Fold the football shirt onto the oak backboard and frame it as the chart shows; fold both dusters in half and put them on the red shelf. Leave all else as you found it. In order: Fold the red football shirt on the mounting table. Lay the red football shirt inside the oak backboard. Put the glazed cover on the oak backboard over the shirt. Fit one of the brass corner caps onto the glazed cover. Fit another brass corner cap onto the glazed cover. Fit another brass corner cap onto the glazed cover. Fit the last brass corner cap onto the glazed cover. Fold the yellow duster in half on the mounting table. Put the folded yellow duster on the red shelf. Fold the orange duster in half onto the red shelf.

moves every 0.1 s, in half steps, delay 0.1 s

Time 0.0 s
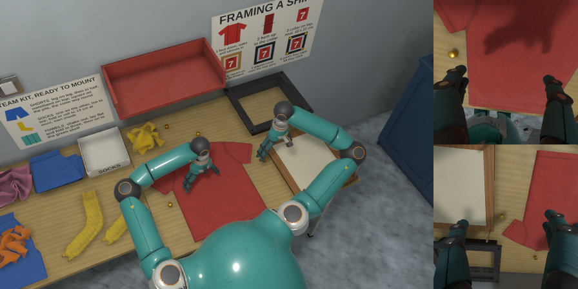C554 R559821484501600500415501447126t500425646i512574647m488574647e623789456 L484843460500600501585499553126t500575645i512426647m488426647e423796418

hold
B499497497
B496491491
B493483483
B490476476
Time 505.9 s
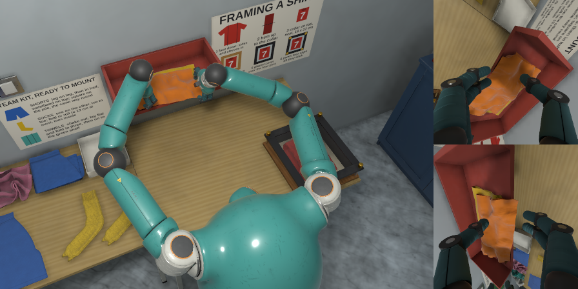C554 R485768518475579556532561428058t500462645i512537647m488537646e567749478 L429762498481591538423462551049t500533646i512467647m488467647e422737409

R500516497511500504500t500501500 L498502507504468485500t500499500i500502500m500502500
R499516498511500504500 L496504508504468485500t500497500i500502500m500502500
R499516498511500504500 L495504506504468485500t500499500i500503500m500502500
R499518498510500507500 L498502507504468485500t500496500m500502500
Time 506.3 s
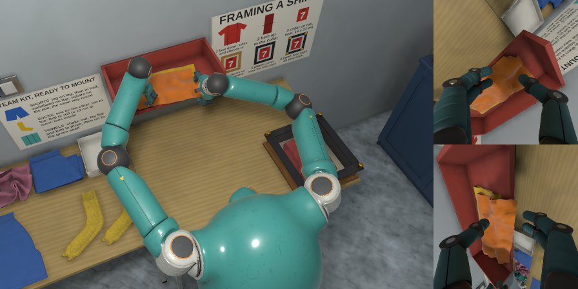C554 R484771518472573562530568434057t500463646i512537647m488536646e570753479 L428762500482592536409471529043t500530645i512470646m488470646e425737411

R499518498510500507500 L496504508502466486500t500499500i500502500m500502500
R500516500511500504500i500499500m500499500 L496506508502466486500t500497500i500502500m500502500
R500516500508500504500 L496508508502468489500t500499500i500502500m500502500
R498516501508500504500 L493512508500468490500t500497500
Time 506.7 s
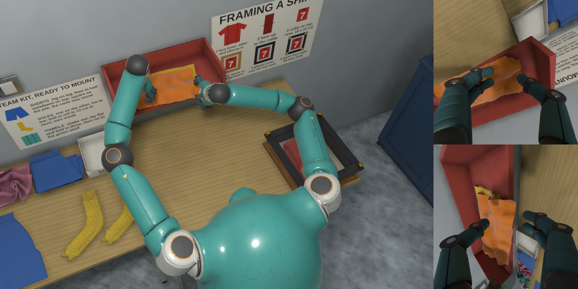C554 R484775518469566568527575440056t500463646i512537647m488536646e573756480 L427763501484593533402482505039t500528645i512472646m488472646e427738413

R498516504507500502500t500501500 L494516509499468488500t500499500i500502500m500502500
R498516504507500502500i500499500m500499500 L496518511499470488500t500498500
R496514505506500505500 L494520509500472490500t500500501m500502500
R496514505505500504500 L494522509500474490500t500497500i500502500
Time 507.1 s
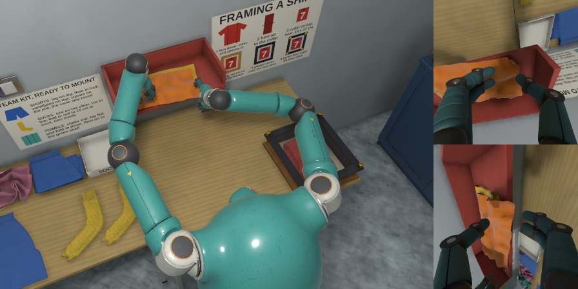C554 R484778518468562572526579444055t500463646i512536647m488536647e574759480 L426767503485594529402490481034t500525645i512474646m488474646e431738416

R496512505507500502500 L493522510498476491500t500499500
R496512505507500502500 L494520509500478493500t500500499m500501500
R498512507504500502500t500501500i500499500 L496520508500480493500i500499500m500499500
R496510505504500502500 L496520508500482493500t500501500i500501500m500501500
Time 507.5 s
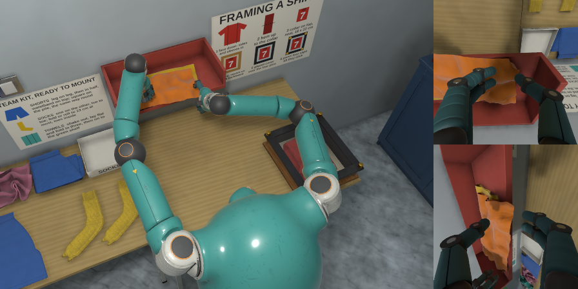C554 R483781520466557575524582448055t500464646i512536647m488535647e575762480 L425771505486595526407497463031t500524645i512476646m488476646e435740419

R496510505504500502500 L496518508501482494500i500499500m500499500
R496508505504500502500 L496516508499484496500t500497500i500502500m500502500
R496508505504500502500 L495516506499486496500t500499500
R496508505 L498514507501486494500t500497500i500503500m500503500
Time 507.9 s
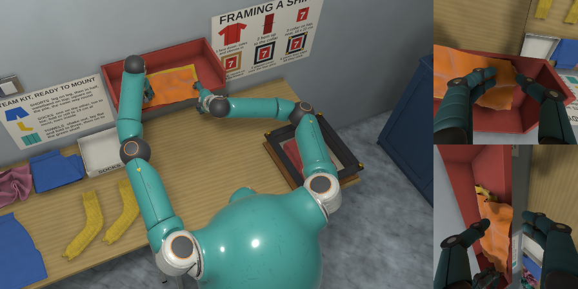C554 R482783521465555576523584450054t500464646i512535647m488535647e575763480 L423775507488596524413501451032t500524645i512476646m488476646e439741422

R498508504503500500500 L496514505501488494500t500500501i500501500m500501500
R500504503 L498508504500494497500
R501500502501500502500 Lt500501500
hold
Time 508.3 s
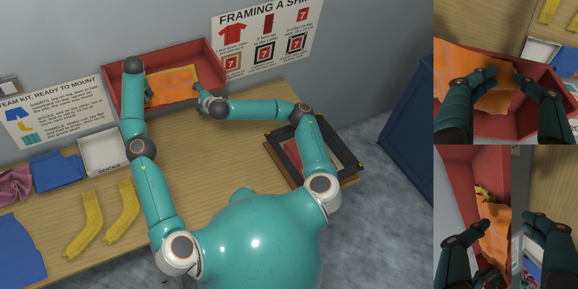C554 R482784522465553577522585452054t500464646i512535647m488535647e575765480 L423778508489597524417504444028t500523646i512478646m488478646e443742423

R500500500
hold
R498500501 Li500499500
R496500505
R493500510 L499502498t500501500i500498500m500499500
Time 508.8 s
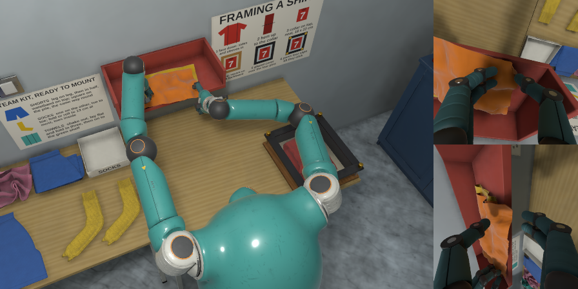C554 R481784522465552577522585452054t500464646i512535647m488535647e575765480 L423778508489597524417504444029t500524645i512478646m488478646e443742423

R492500513 Li500499500
R492500513 L497504500499498498500t500502500i500499500m500498500
R492498516 L498504501t500501500
R492498516497500500500 L500504500t500501500i500499500
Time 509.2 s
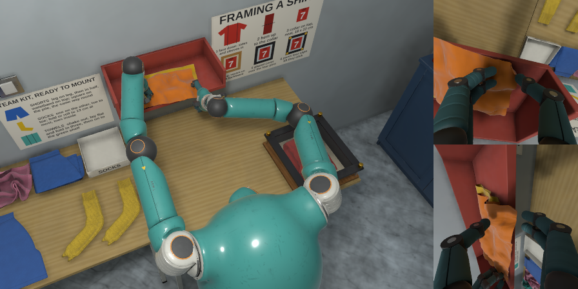C554 R480784525465553577522585452054t500464646i512535647m488535647e574765480 L422779508489597523418504444032t500525645i512477646m488476646e443742423

R494494512496500498500 L499504498
R494488509496500498500 L496506498
R496480508493500498500 L496506498
R496476508490500497500t500501500 L499506498
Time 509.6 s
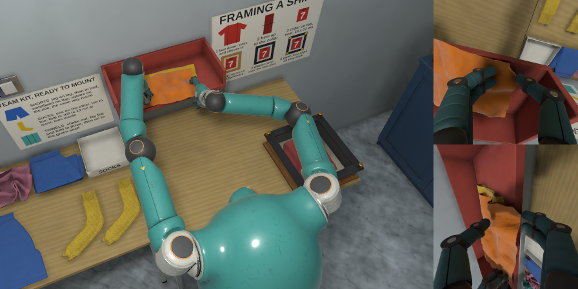C554 R479782528466555576523583450054t500464646i512535647m488535647e572763480 L422780507489597523418504444033t500525645i512476646m488476646e442742423

R494476509487500492500t500505499i500496499m500497499 L500506500
R496482511484500492500t500503500i500496500m500496500 L500508500
R494488509485500494500t500505499i500496500m500496500
R496496511488500494500t500500501i500500501m500500501 L500504500
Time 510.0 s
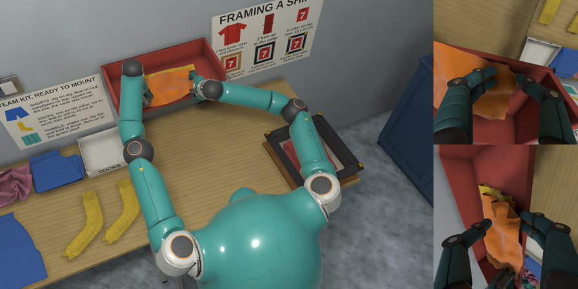C554 R478778530468564570526576441047t500468645i512532646m488533646e568758479 L422781507489597523418504444033t500525645i512476646m488476646e440744423

R494500512492500496500t500502500i500498500m500499500 L500502500
R494502509495500496500t500507499i500494499m500494499 L500502500
R496500505496500498500t500501500i500499500m500499500
Rm500499500
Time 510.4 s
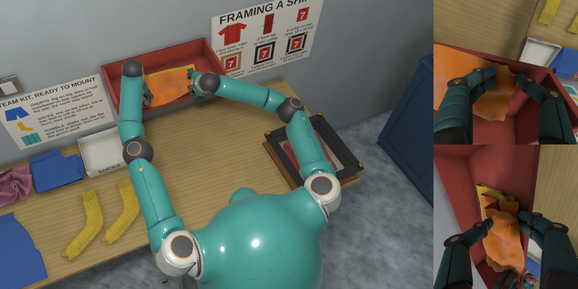C554 R477778532471570565529572437040t500472645i512528646m488529646e564756478 L422782507489597523418504444033t500525645i512476646m488476646e440744423

Ri500502501
hold
Rt500499500
R500500500499500498500t500501500i500498499
R501502502494500495500t500505499i500496499m500497500
R500502503488500494500t500503500i500496500
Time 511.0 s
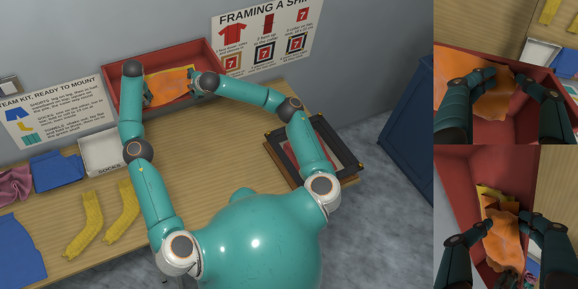C554 R477778532471570565529571436043t500470645i512530647m488530646e563756478 L422782507489597523418504444033t500525645i512476646m488476646e440744423

R500504503485500494500t500504499i500496499m500496499
R500504503484500492500t500511497i500491498m500491498
R498502501485498494500t500518494i500486496m500486496
R500502500488498494500t500521492i500484495m500484495
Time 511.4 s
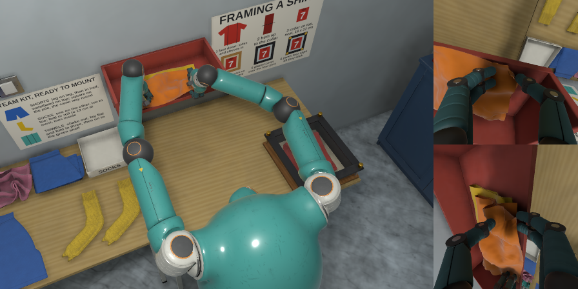C554 R477779532475578557532562429032t500476644i512524646m488525645e559754477 L422782507489597523418504444033t500525645i512476646m488476646e440744423

R502504499492500496500t500515495i500487497m500487497
R500502497496500498500t500508499
R502502496t500502502m500496501
R502502496t500500502i500498501
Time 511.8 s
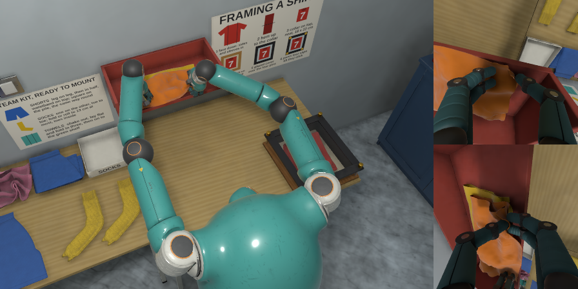C554 R477780532476583551534556425000t500496638i512509642m488509642e557753476 L422782507489597523418504444033t500525645i512476646m488476646e440744423

R502502496t500499502i500498501m500498501
R502502496t500501501i500497501m500497500
R502502496
R502502496t500505499i500494499m500495499
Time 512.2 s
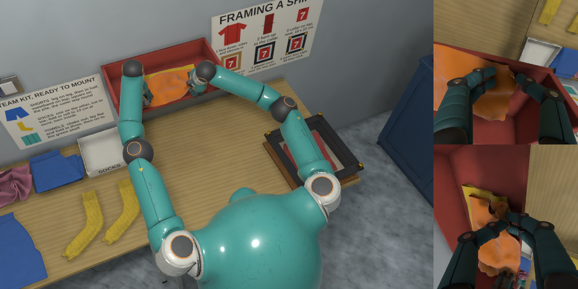C554 R477780531477582551534557425000t500495641i512508644m488508643e558753476 L422782507489597523418504444033t500525645i512476646m488476646e440744423

R502502496t500506498i500493498m500494499
R502502496t500511495i500490496m500490497
R502502496t500515492i500486494m500487495
R503500498t500516491m500487494
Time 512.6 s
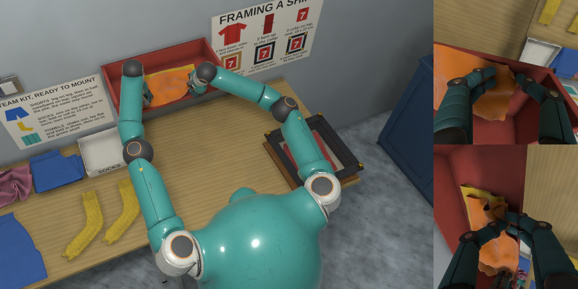C554 R478781530476582551534557425000t500496642i512506644m488506644e558754477 L422782507489597523418504444033t500525645i512476646m488476646e440744423

Ri500486494m500487494
R500500500
Rt500515491i500486493m500487494
Rt500516491
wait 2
Rm500486493 L500502500
Ri500486493 L500504500
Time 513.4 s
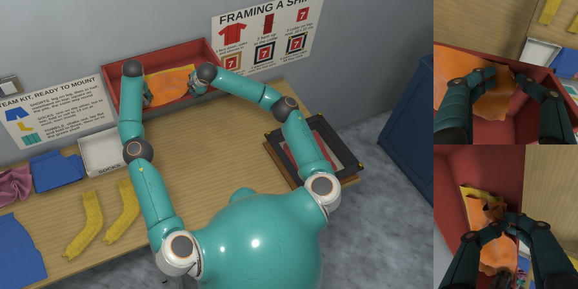C554 R478781530476582551534557425000t500497642i512505644m488505644e559754477 L422782507489597523418504444033t500525645i512476646m488476646e440744423

L498506501
L498506501
L498506501
hold
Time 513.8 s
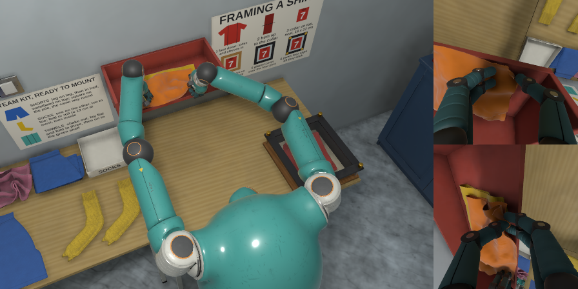C554 R478780530476582551534557425000t500497642i512505644m488505644e559754477 L422782507489597523418505444033t500525645i512476646m488476646e440744423

Li500499501
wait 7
L500506503t500499500i500500501
L502506503t500494498i500504499m500504499
L505506506t500488496i500509498m500509498
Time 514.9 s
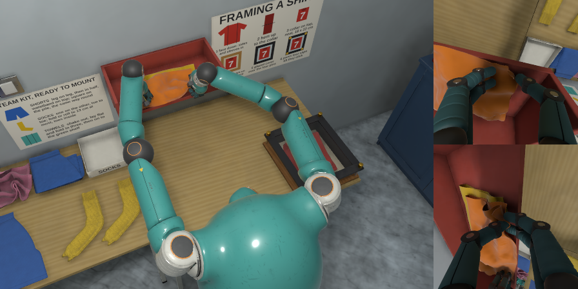C554 R478781530476582551534557425000t500497642i512505644m488505644e559754477 L422782507490597523417505444033t500525645i512476646m488476646e440744423

L505506506t500481493i500514496m500515496
L504504505t500480492i500517495m500517495
L501504502t500485494m500513496
L502502503t500494500i500507499m500507499
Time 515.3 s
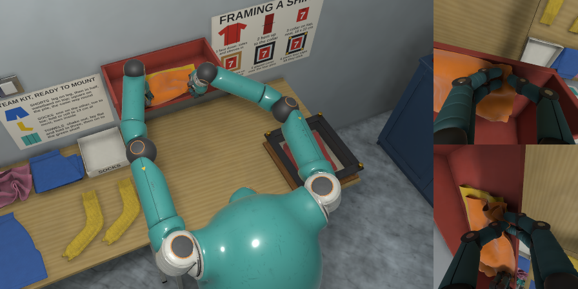C554 R478781530476582551534557425000t500497642i512505644m488505644e559754477 L423782509490597523417505444002t500507639i512488643m488489643e442744424

L504502505t500503504i500500502m500500502
L506506505t500507505i500497503m500496503
L505508504t500506504i500498502m500497502
L504508505t500502502i500498502m500499501
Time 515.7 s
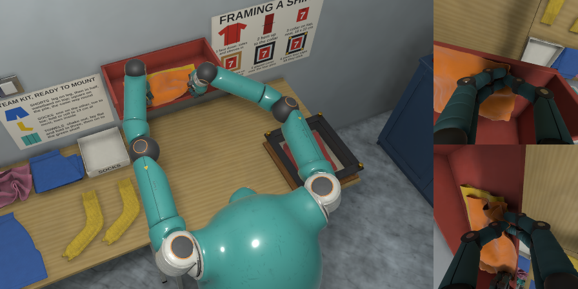C554 R478780530476582552534557425000t500497642i512505644m488505644e559753477 L424782509489597523418504444000t500506641i512493643m488492644e444744424

L504508505t500499501i500499502m500502500
L506508505t500495499i500501501m500504499
L506508505t500490496i500504499m500508497
L505508506t500486493i500508497m500511495
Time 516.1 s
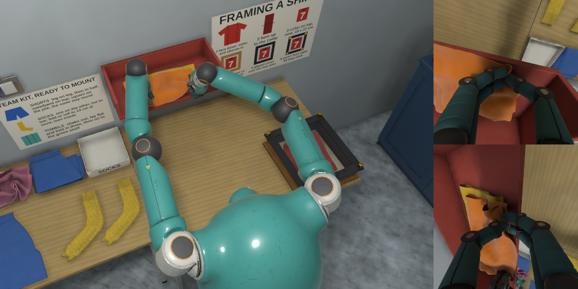C554 R478781529476582551534557425000t500497642i512505644m488505644e559754477 L425782510489597523418504444000t500507643i512495643m488492644e446743425

L504506505t500483491i500511496m500513494
L504506505t500483490
Li500512495m500512494
Lt500483490m500512494
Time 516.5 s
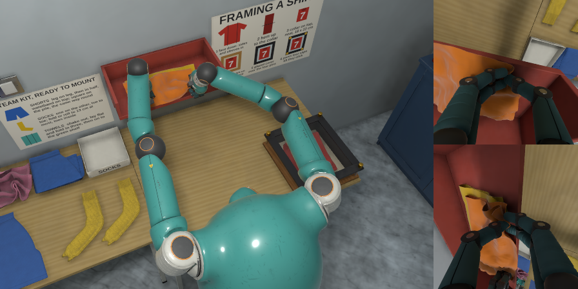C554 R478781530477582551534557425000t500497642i512505644m488505644e559754477 L425782510489597523418504444000t500506642i512495643m488495644e449743426

hold
hold
L501506502
hold
hold
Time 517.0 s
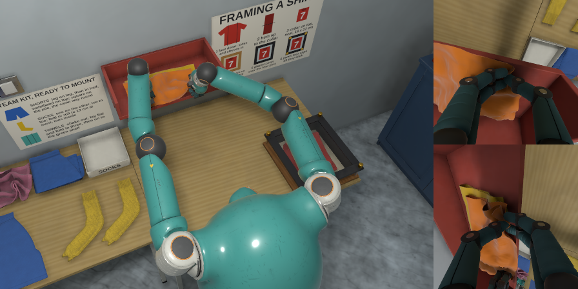C554 R478781530476582551534557425000t500497642i512505644m488505644e559754477 L426782510489597523417504444000t500506642i512495643m488495644e449743426

hold
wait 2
R500496503 L500500503501502502500
R499490506 L498494504502504503500
R498482507 L495486504505504504500i500512495
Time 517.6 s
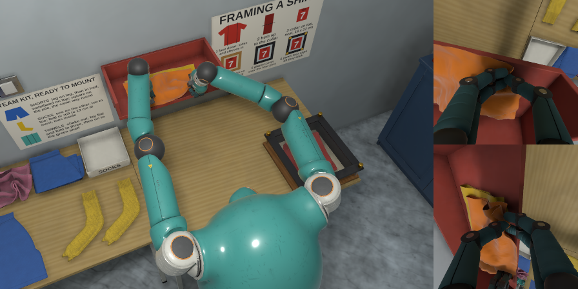C554 R478780530476582551534557425000t500497642i512505644m488505644e559753477 L426782510488596524417504444000t500505642i512495643m488495643e448743426

R498478507 L495478504507504502500t500488494i500508497m500508497
R498476507 L497474502505506504500t500494497i500503499m500504499
R496480508 L498474504506506505500t500496499i500502500m500502500
R498484507 L498480504505504504500t500495498i500503500m500503499
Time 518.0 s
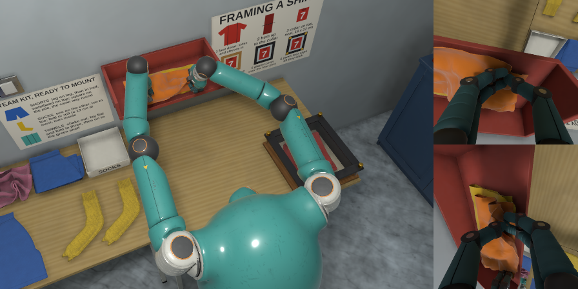C554 R478775532476582552534557425000t500497642i512505644m488505644e557751476 L425777511487595528415504448000t500505642i512495644m488495644e444742424

R496488505 L495488504504504502500
R500494503 Lt500494498m500504499
Li500505498
hold
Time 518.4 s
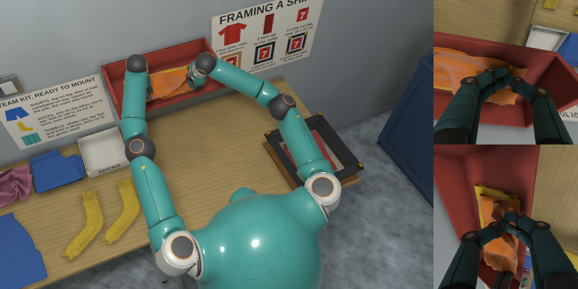C554 R477772532476582551534557425000t500497642i512505644m488505644e555749475 L424774512486594531414504450000t500505643i512494645m488494645e442741423

Lt500493497i500506498m500505498
Lm500506498
hold
R498498504 L498496501501500502500
R496492508503500500500 L496490505507500502500
R494486509507500502500 L496484511511500504500i500506497
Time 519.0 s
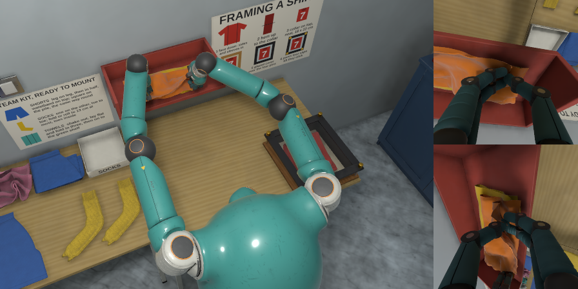C554 R477772533476582552534557425000t500497642i512505644m488505644e555749475 L424774512485594532413503450000t500505644i512494645m488495645e442741423

R493484510508502504500 L494482512512502506500
R492482513508502504500 L495480514513502508500
R492480516509500506500 L494478515516502508500
R489478518511500504500 L492476519520502510500
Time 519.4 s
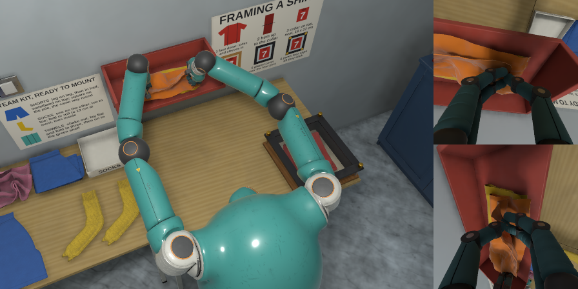C554 R476768536475578557532562428000t500498642i512505644m488505644e554747475 L423769515481589541413504451000t500505644i512495645m488495645e438740421

R488476521512500506500 L490474523521502512500
R487478522513500508500 L488474527521502512500
R486478528516500508500 L487476530524502512500
R484476532516500508500 L485476534526502511500
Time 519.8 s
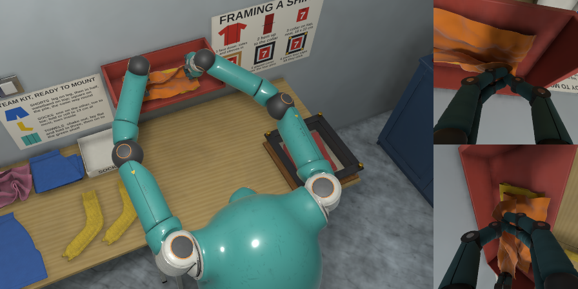C554 R473763541471571564529570435000t500498642i512505644m488505644e553746474 L420763521475579555412504453000t500505644i512495645m488495645e433740418

R482476533516500508500 L482476536526500511500
R482476536517500510500 L482478539526500511500
R483480538519500508500 L483482540524500512500
R485486536519500508500 L482488539524500512500
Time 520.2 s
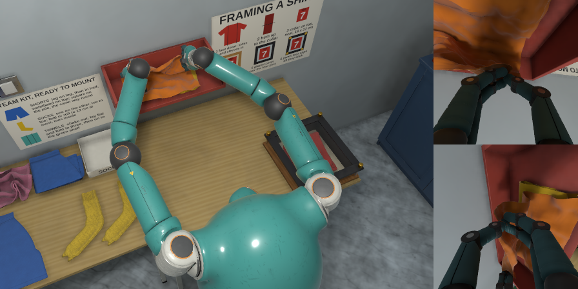C554 R470757549467561572525579444000t500498642i512505644m488505644e551745473 L417758529469565569411506455000t500505644i512495645m488495645e431741417

R485492534516500508500 L485494536523500510500
R486500531513500508500 L485500534522500509500
R485504526513500508500 L486502531519500508500
R488510524512502506500 L486508525515500506500
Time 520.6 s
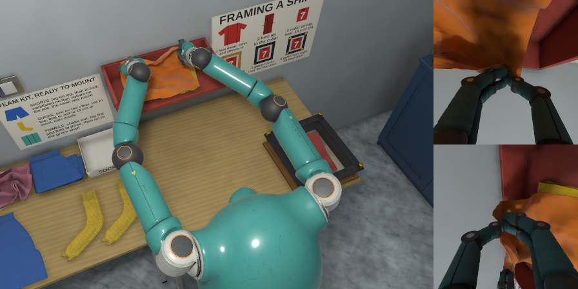C554 R466756556464550579521586454000t500498641i512505644m488505644e548746472 L413756537464551579411506456000t500505644i512495645m488495645e432744419

R491512522511500504500 L490510523512500506500
R492512519508500504500 L491510522511500504500
R492514516508500504500 L492510519511500504500
R494510512507500502500 L494510512508500504500
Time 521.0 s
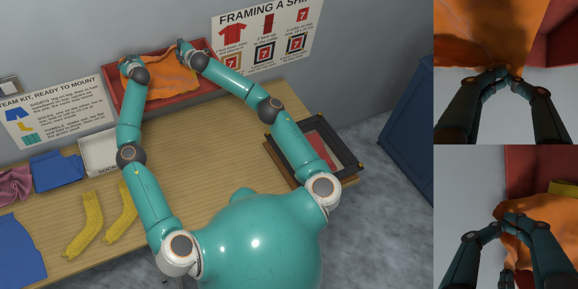C554 R464758561463543582518590460000t500498641i512505644m488505644e545749471 L411758542463542583410506456000t500505644i512495645m488495645e434748420

hold
R500500500501500502500 L500500503
hold
hold
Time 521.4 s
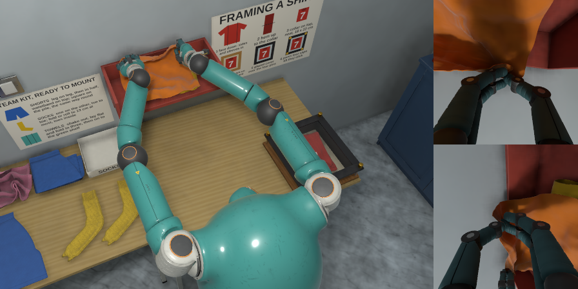C554 R464759562462541583517591463000t500498641i512505644m488505644e545751471 L410759544462539584410506456000t500505644i512495645m488495645e435749421

hold
hold
hold
R502500493496500498500 L502500493496500498500
R506502488492500496500 L506502485492500496500
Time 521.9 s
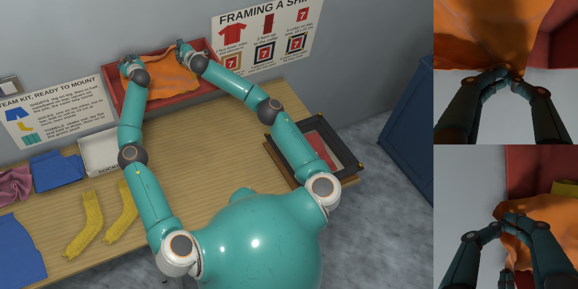C554 R464759562463541583517591462000t500498641i512505644m488505644e545751471 L410759543462540584410506456000t500505644i512495645m488495645e435749421

R508502484489500496500 L508502481489500496500
R508504481489500496500 L508506481488500494500
R510506480488500494500 L509506478484500492500
R512510479487500492500 L509506476481500492500
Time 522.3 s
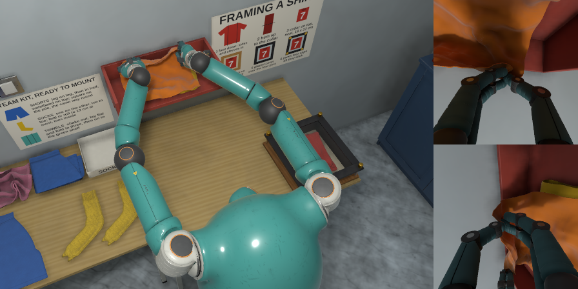C554 R466760558464549580520587456000t500498641i512505644m488505644e547750472 L412760539464548580411506456000t500505644i512495645m488495645e433748420

R511510474484500492500 L512506473481500492500
R513512470481500492500 L514510469480500490500
R514514469480500490500 L514514469477500490500
R514516469480498490500 L513518470476500488500
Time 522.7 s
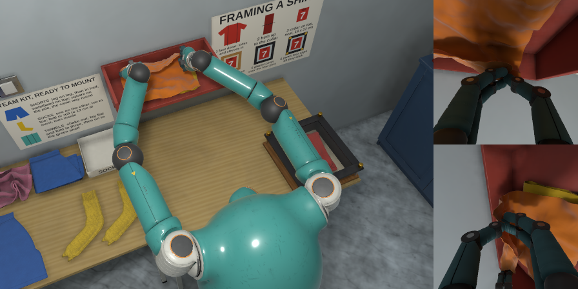C554 R468763552467560573525580445000t500498641i512505644m488505644e548748472 L415762533468562572411506455000t500505644i512495645m488495645e432745419

R514520469480500490500 L514520469476500488500
R516524471480500490500 L513522470476500491500
R513522470480500490500 L512520473476500491500i500506498
R514520475480500490500i500486493 L512518476477500490500
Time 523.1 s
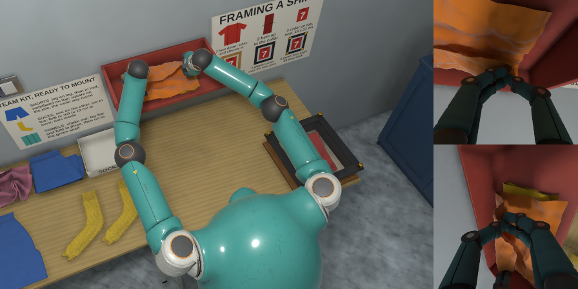C554 R471767545472573563530569434000t500498642i512504644m488505644e549748472 L417767526473576559411504454000t500505644i512495645m488495645e434743420

R510518477481500492500 L510516477481500492500
R508518481484500492500 L507518480482500493500
R507516482485500494500 L505516484484500492500t500492496
R506514485488500494500 L506512485485500494500
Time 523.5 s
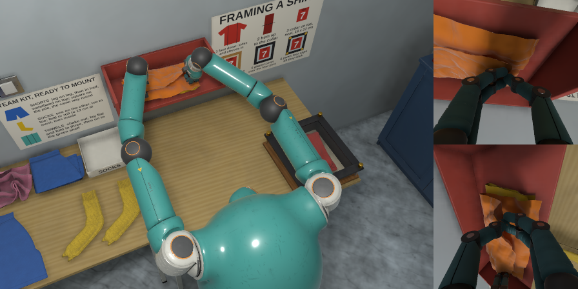C554 R474772540477582552534557425000t500498642i512504644m488505644e547747472 L419771521478585547412503453000t500505644i512495645m488495645e439742422

R506512488488500494500t500516491i500486493 L506510488488500494500
R504510489491500494500 L504510489489500496500m500506497
R502506493
R502504499m500485493
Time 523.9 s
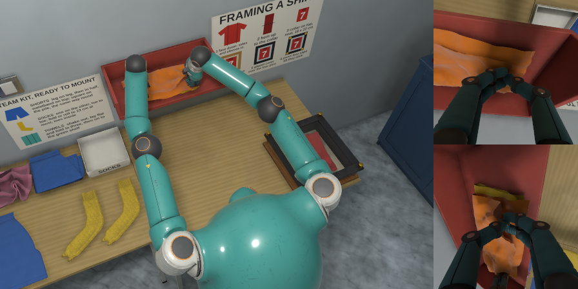C554 R475774537480587546536550421000t500498642i512504644m488505645e545747471 L421773519482590540412503453000t500505644i512495645m488495645e447741425

Ri500485493
hold
hold
R501500502498500501500t500517490
R502500499i500485492m500485492
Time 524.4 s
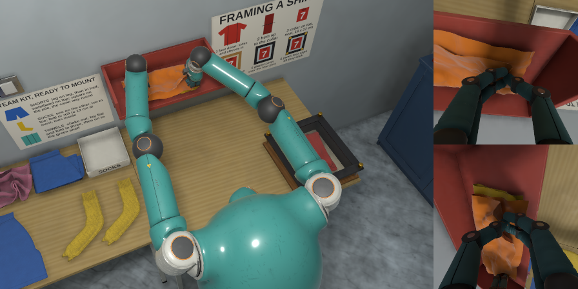C554 R475775537480587546536550421000t500498642i512504645m488505645e545747471 L421773518481590540412503453000t500505644i512495645m488495645e447740425

R502502496496500498500 L500502497
R505506494492500496500 L501504494
R506508491489500496500 L500504493
R506508488488500494500 L501504494
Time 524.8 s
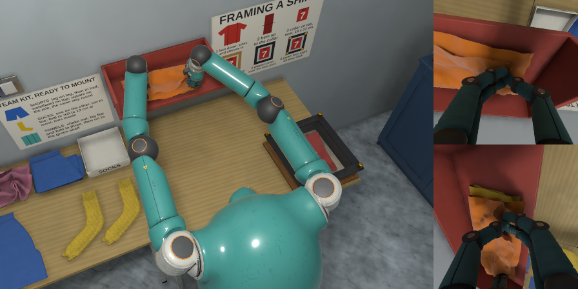C554 R476776536481589542536546419000t500498642i512504645m488505645e545747470 L421774518481590540412503453000t500505644i512495645m488495645e444741424

R504508489489498496500 L504504495
R504506492492498496500 L502504496
L500502497
hold
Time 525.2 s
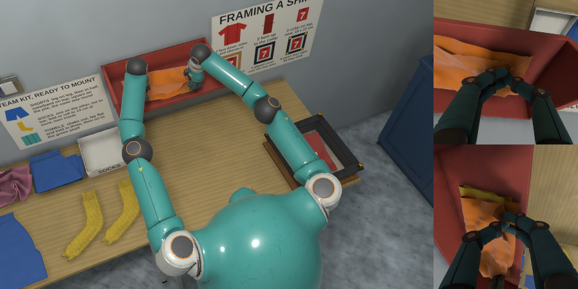C554 R477777534483592535538539416000t500498642i512504645m488505645e542746469 L421775517481590540412503453000t500505644i512495645m488495645e440743422

hold
L497500500
Rt500513492i500488494m500488494 L496500498t500495497i500504498m500504498
R502500499t500502498i500498498m500497498 L494500499t500502500i500498500m500498500
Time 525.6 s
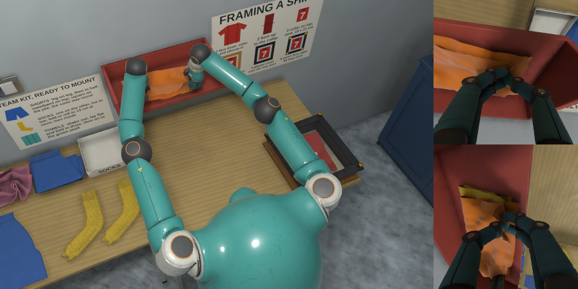C554 R477777534484592535538539416000t500498642i512504645m488505645e542745469 L421775517482590540412503453000t500505644i512495645m488495645e439743422

R500498497t500492502i500506501m500505501 L493500498t500507502i500494501m500494501
R502498496500502500500t500483503i500514502m500513502 L496498498500500497500t500514502i500488501m500488501
R502494493t500486504i500510502m500509502 L495498496t500508502i500493501m500493501
R506490491t500484502i500514501m500513501 L498494497500500500500t500511501i500489501m500489501
